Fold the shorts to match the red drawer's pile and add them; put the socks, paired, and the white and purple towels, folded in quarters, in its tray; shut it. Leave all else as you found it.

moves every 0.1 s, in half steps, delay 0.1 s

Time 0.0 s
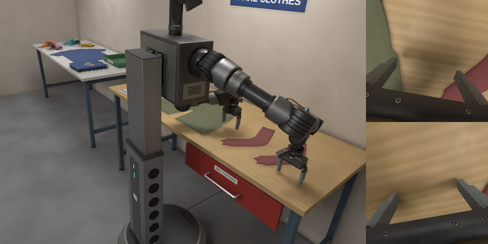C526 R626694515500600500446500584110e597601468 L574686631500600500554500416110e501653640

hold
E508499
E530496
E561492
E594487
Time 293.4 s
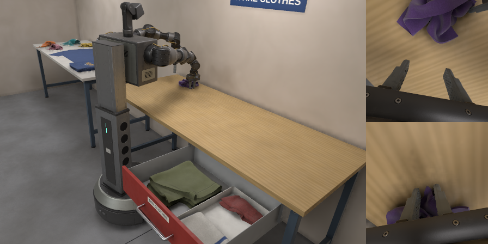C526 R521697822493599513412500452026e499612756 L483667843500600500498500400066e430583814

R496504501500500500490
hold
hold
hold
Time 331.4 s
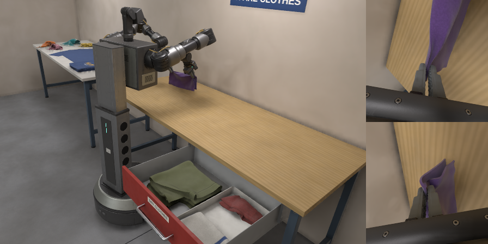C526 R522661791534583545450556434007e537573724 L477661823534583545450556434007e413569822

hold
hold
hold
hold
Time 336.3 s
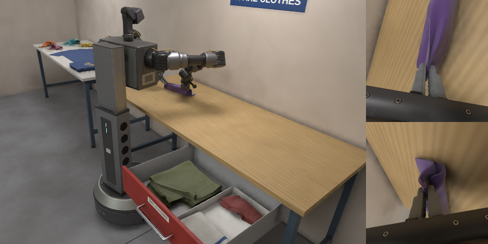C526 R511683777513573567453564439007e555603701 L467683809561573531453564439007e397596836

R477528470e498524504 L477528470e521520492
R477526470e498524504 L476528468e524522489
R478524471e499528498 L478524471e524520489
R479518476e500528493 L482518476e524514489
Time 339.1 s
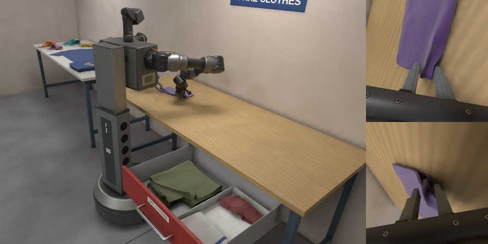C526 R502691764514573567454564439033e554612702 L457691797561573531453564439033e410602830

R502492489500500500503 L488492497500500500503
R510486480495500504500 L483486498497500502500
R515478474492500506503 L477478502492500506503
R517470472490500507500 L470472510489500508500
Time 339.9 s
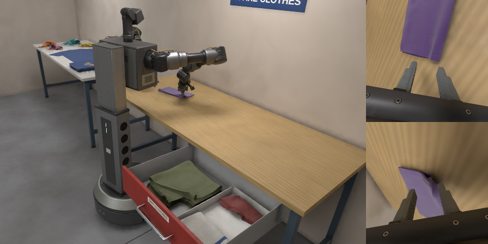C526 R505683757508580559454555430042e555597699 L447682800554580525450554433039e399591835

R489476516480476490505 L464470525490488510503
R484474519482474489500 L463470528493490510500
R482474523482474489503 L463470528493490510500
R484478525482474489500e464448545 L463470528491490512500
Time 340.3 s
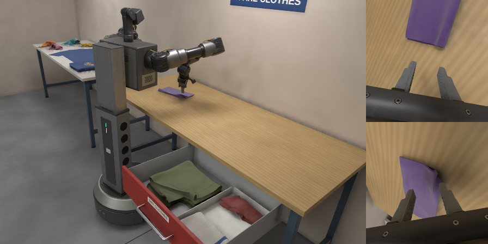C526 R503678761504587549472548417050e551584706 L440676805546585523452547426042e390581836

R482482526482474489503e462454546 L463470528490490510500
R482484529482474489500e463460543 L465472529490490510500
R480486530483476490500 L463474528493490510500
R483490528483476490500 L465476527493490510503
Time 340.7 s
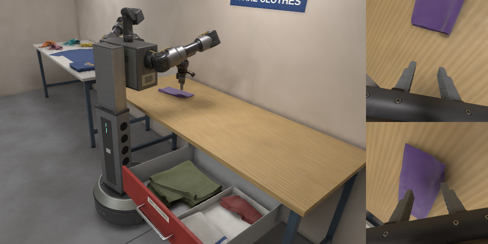C526 R500674766503593537492537408053e543575715 L433670811538590520454538420042e376574837

R485494524483474490504 L467476523493490510500
R485498524485470494500 L468478521493490510500e457472493
R485500526486468495500 L468480521496492508500e461474492
R487502525489468496500 L468480521498494507500
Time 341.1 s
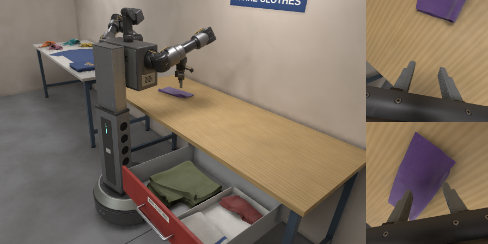C526 R496673772502596527513526404057e537571723 L426665816531593518457531415045e365569836

R485502524489466496504 L467480520498496507500
R484502525489466496500 L467480520497496510500
R485502526489468496500 L467482520499494508500
R487504525490468497500 L469482519498494507500
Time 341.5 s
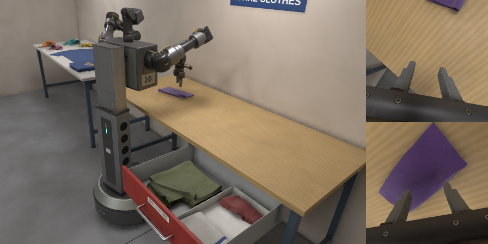C526 R493673777500598519536518408061e532571728 L419661820525595518459527413045e357565835

R488506524489466498504e469496529 L469482519498494507500
R488506524488466497500e466496531 L470484517499494508500e469498496
R486506528489466496500e463500533 L469484516499494508500e469508499
R486510528489466496500e461506535 L466486515496496508500
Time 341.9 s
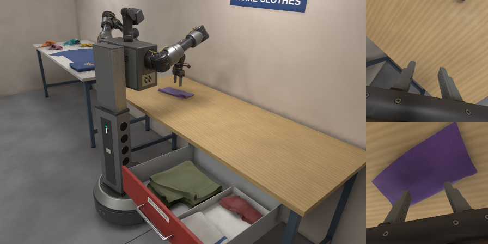C526 R491675782498599510558509419065e526571735 L413658824519597517461524411045e350564833

R488512527490468497504e461506535 L469486516498496507500
R488516527490468497500 L471488515499494508500
R489516526490470497500 L473490511498494507500
R495510516493480498500 L483494508
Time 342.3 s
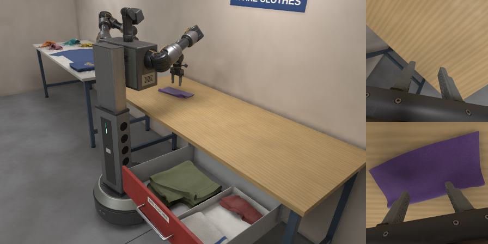C526 R488677788499600502576502435069e518572742 L406655827513598516463520409045e344564833

R498502507
L500498500501500502500
hold
hold
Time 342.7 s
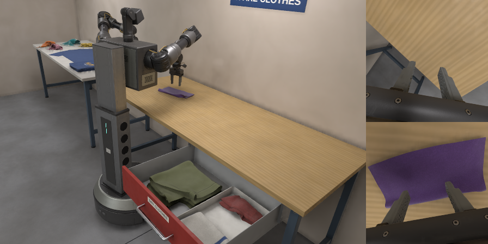C526 R487678790500600500579500439069e514573745 L405654828512598516464519409045e342564832

L500500500
hold
hold
L498500501
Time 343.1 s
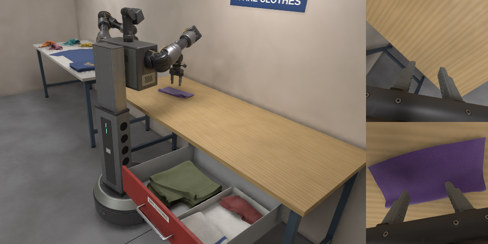C526 R487678790500600500579500439069e514573745 L405654828512598516464519409045e342564832

hold
hold
hold
R499522498500500500503
R499544496500500500505
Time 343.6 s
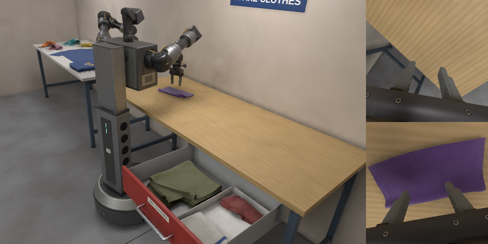C526 R487678790499600500579500439069e514573745 L404654828512598516464519409045e342564832

R499554496
R500550497502500499504
R500542497
R500534497
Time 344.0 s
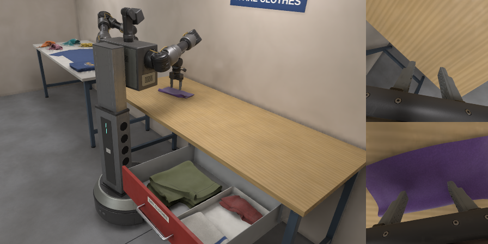C526 R487688789500600500579500439077e514581747 L405654828512598516464519409045e342564832

R500528500e507534502
R499526498e508536501
R502520499
R500514500
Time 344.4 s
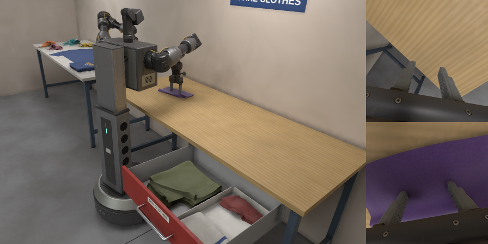C526 R487694789500600500579500439077e515587748 L404654828512598516464519409045e342564832

R500510500
hold
hold
hold
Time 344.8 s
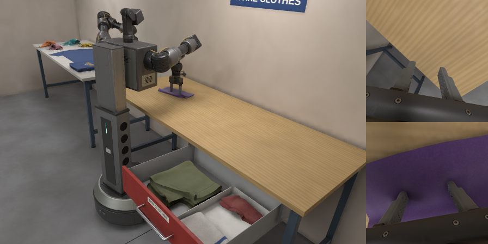C526 R487695789500600501579500439077e516589748 L404654828512598516464520409045e342564832

R500508500498500501490
hold
hold
hold
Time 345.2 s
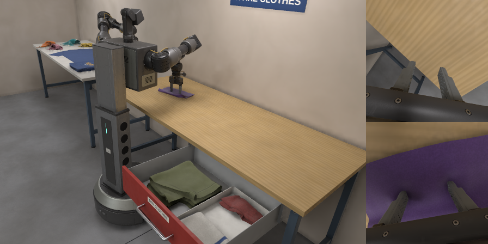C526 R487695789500600500579500439075e515589748 L404654828512598516464519409045e342564832

hold
hold
R502508499500500500490
hold
hold
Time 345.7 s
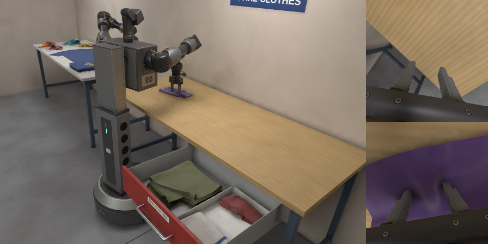C526 R487695789500600500579500439058e515589748 L404654828512598516464519409045e342564832

hold
R502508499500500500490
R502508499500500500490
hold
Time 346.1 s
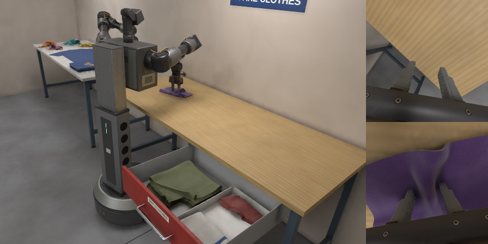C526 R487695789500600500579500439048e515589748 L404654828512598516464519409045e342564832

hold
R500508500500500500490
R500508500500500500490
hold
hold
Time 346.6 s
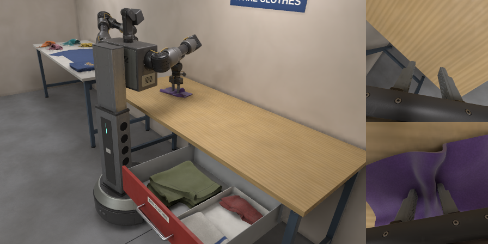C526 R487695789500600501579500439039e515588748 L404654828512598516464519409045e342564832

R500508497498500501490
R500508497498500501490
R502508499498500501490
R500508500500500500500
R500508500500500500490
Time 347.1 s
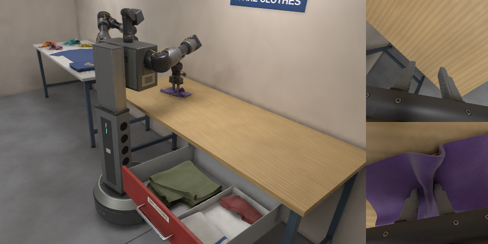C526 R487695789500600500579500439030e516589748 L404654828512598516464519409045e342564832

R500508500500500500490
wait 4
R501500502
hold
hold
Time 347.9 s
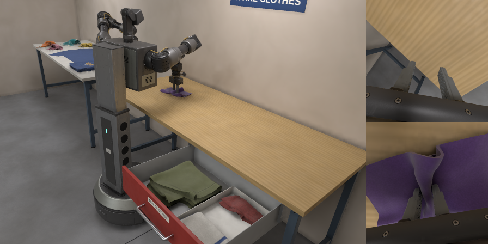C526 R487695789500600500579500439021e515588748 L404654828512598516464519409045e342564832

hold
hold
R500506497500500500494
R500510497500500500490
R502512496
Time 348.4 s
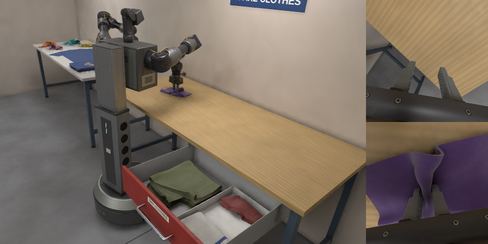C526 R487695789500600500579500439020e515588748 L404654828512598516464519409045e342564832

R501514494500500500493
R501514494500500500493
R499514496498500501495
R499514496497500500495
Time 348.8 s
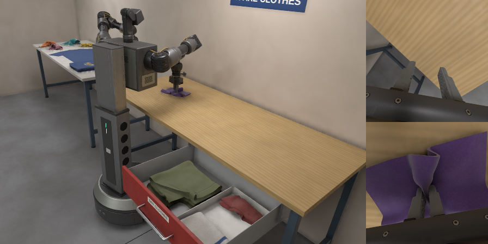C526 R488695789500600501579500439010e516588748 L404654828512598516464519409045e342564832

R499514496497500500495
hold
hold
R499504496
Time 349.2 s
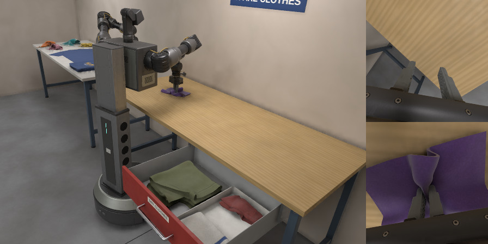C526 R488695789501600501579500439009e516588748 L404654828512598516464519409045e342564832

R499492496
R500482497500498500500
R499470498
R499462498
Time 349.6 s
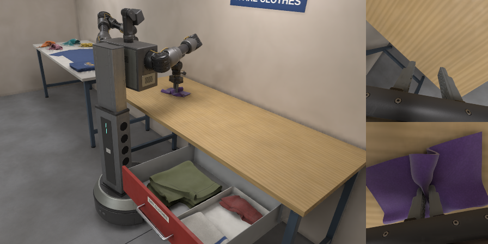C526 R488693788500600500579500439009e516587747 L405654828512598516464519409045e341564832

R499460498
R500460500
R500456500
R500448500
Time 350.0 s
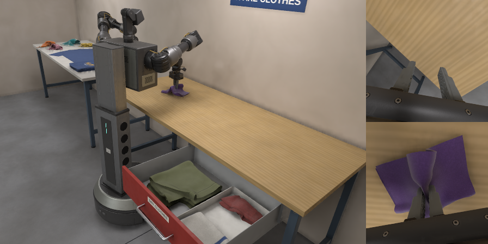C526 R487684788500600501579500439009e516581745 L404654828512598516464519409045e341564832

R500440500
R502432499e495448484
R502430499e494446482
R499440498e495456484
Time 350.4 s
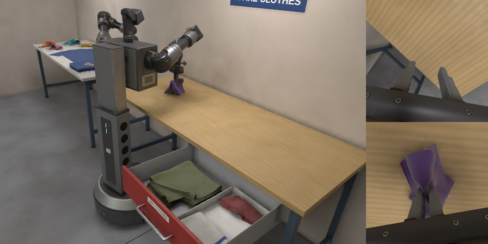C526 R488671788501600501579500439009e516572742 L404654828512598516464519409045e342564832

R499452498498502501500e495468486
R500468500500514500500
R501480502503526500500
R500486500503532500500
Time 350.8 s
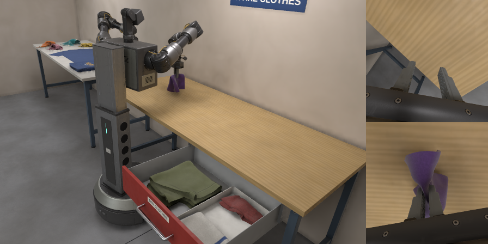C526 R487662788500600501575500434009e516565739 L404654828512598516464519409045e342564832

R502486499503534500500
R503488498503534500500
R503488498503534500500
R500490497503534500500
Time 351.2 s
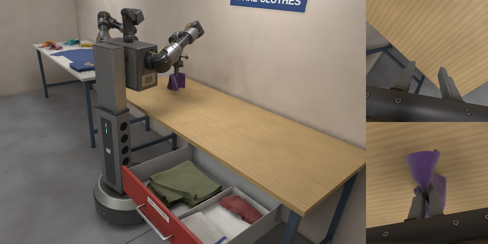C526 R488660788500600503558502418009e518565738 L404654828512598516464519409045e342564832

R502490496504534499500
R504490495504536499500
R504490495504536502500
R502492493504534502500
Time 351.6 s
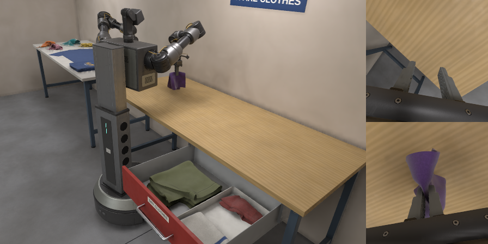C526 R488657787501600506536505407009e519564736 L404654828512598516464519409045e341564832

R502492493503534500500
R504492492503534500500e504492492
R504492492503534500500
R504492492503534500500
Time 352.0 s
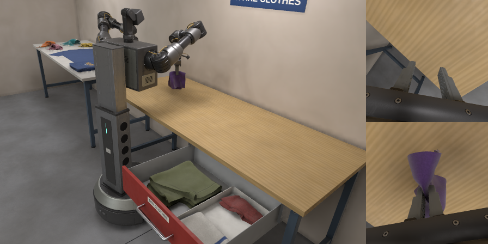C526 R489656786502600508513508401009e521564734 L404654828512598516464519409045e341564832

R504494492503534500500
R506496491504534502500
R506496491504534502500
R506496491504534499500
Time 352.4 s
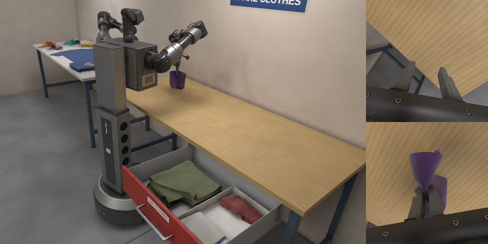C526 R490655784504599510489510401009e523564733 L404654828512598516464519409045e341564832

R504496489503534500500
R506496488503534500500
R506496488503534500500
R506498488503534500500
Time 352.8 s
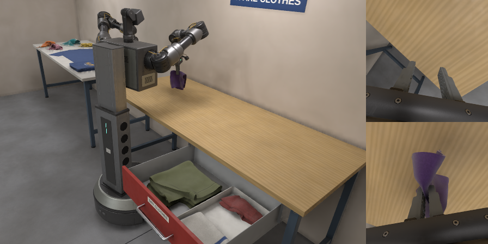C526 R491654782506599511466513407009e525564731 L404654828512598516464519409045e342564832

R508498487503536500500
R508498487503534500500e504494492
R506498488503532500500
R504500492503522500500
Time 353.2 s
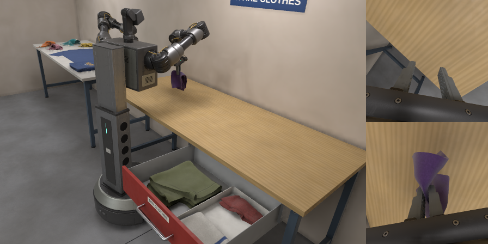C526 R492654779509599512445514418009e526564730 L404654828512598516464519409045e342564832

hold
R500500500
hold
hold
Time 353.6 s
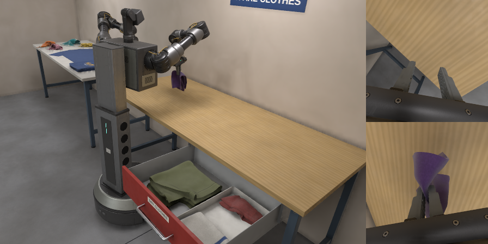C526 R493654779509599512440515422009e526564730 L404654828512598516464519409045e341564832

hold
hold
hold
hold
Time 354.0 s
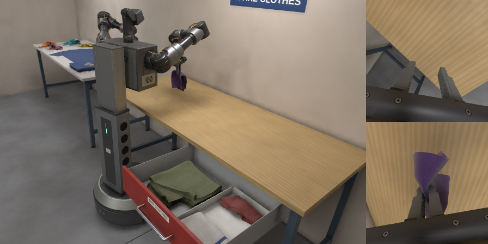C526 R493654779509599512440515422009e526564730 L404654828512598516464519409045e341564832

hold
B500500499
B497500492
B493500480
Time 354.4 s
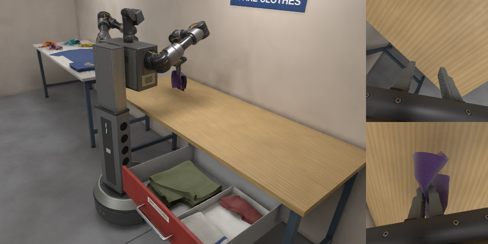C526 R493654779509599512440515422009e526564730 L405654828512598516464519409045e342564832

B489500465
R502498493 L503496495 B486501453
B482501442
B479501434
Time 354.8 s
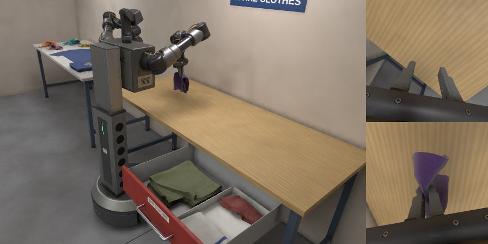C526 R498654764511599511431515429009e526564715 L417654823514598514454519414045e352564834

R500498497 B478501429
L499500499 B476502424
B476502423
B476502426
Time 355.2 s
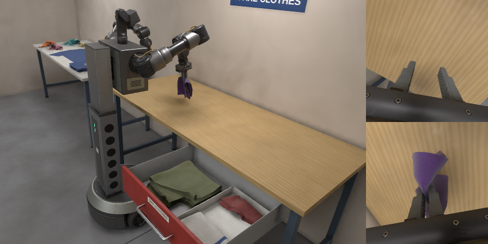C526 R505654735513599508418515445009e521563682 L437654810516598511436519425045e376564834

B478502431
B480501437
B483501447
B486501458
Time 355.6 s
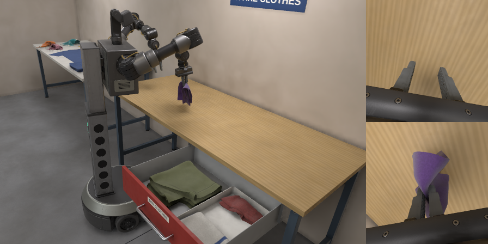C526 R504653707514599506408515463009e510563651 L453654794518598508423519440045e399564830

L499502504 B490501469
R499500502 B495500484
R501500504 L499500504 B499500493
B501500493
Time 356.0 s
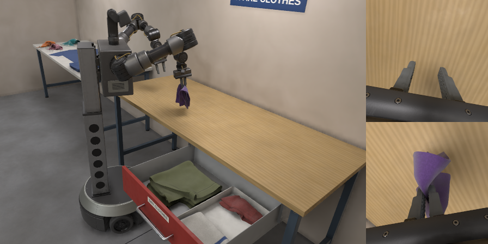C526 R502653696515599505406515470009e502563637 L458654787519598507418519446045e409564827

B500500485
B500500475
R500500494 L500498494 B500500467
B500500460
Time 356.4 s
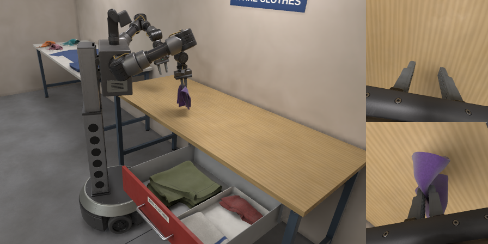C526 R503654691515599503404515475009e500564633 L464654784519598505416519450045e415565826

L502500499 B500500453
B500500447
B500500440
B500500434
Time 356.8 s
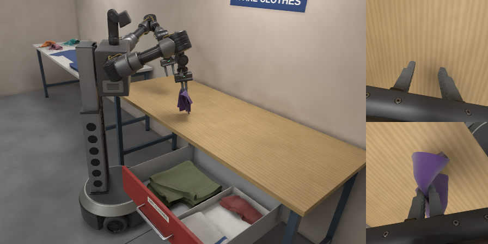C526 R504654673515599501402515489009e493564617 L479654771520598502409519463045e434564820

R498498496 L500498496 B500500429
B500500425
B500500422
B500500419
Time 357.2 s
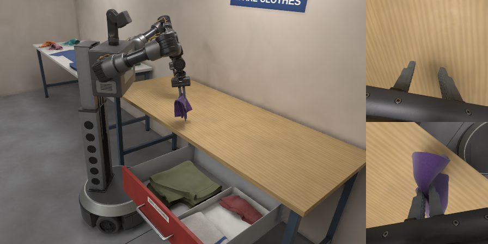C526 R500654647515599498402515510009e478563595 L496654748520598498403519483045e462564806

B500500417
R500500498 B500500416
B500500415
B500500416
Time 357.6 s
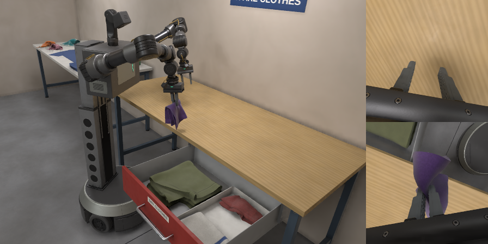C526 R486654615514599494408515537009e448564570 L511654713519598493402519510045e497564775

B500501417
B500501420
L498500501 B500501421
B500501426
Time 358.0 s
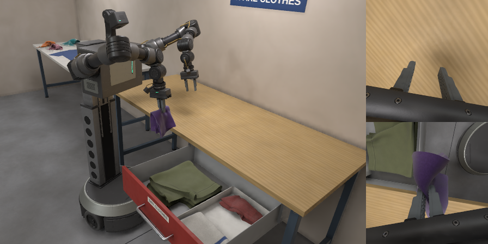C526 R470654594512599492418515555009e427564559 L515654685517598489407519531045e513564752

B500501430
B500501435
B501501441
L500500503 B501501449
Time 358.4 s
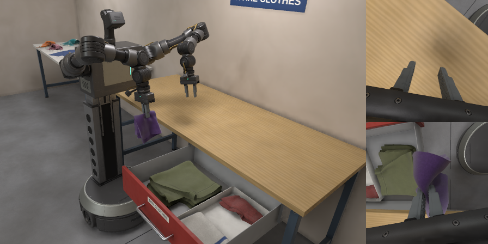C526 R449654577510599489432515572009e395564552 L513654655514598486416519551045e527564717

B500501455
R503500503 B500501462
B500501470
B500501478
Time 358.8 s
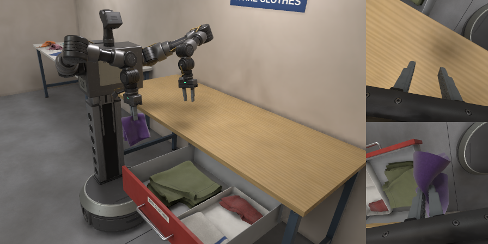C526 R438654570509599488441515579009e383564551 L510654642512598484422519559045e530565703

L500500503 B500501486
R500498503 B501501494
B505501500
L502500501 B512501502
